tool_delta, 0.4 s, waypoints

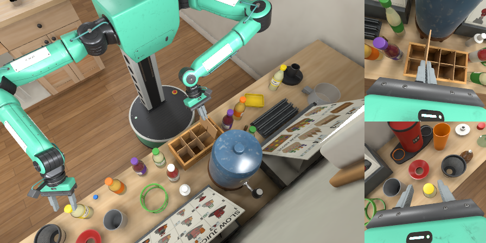R -492 839 98, 2 77 -63, -100 0 -3, 60. L 58 847 483, 33 83 -45, -81 0 -59, 2. Camera 1055, -5 88 48, 100 5 0

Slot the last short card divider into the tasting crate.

R500500500 L490501515500500500498
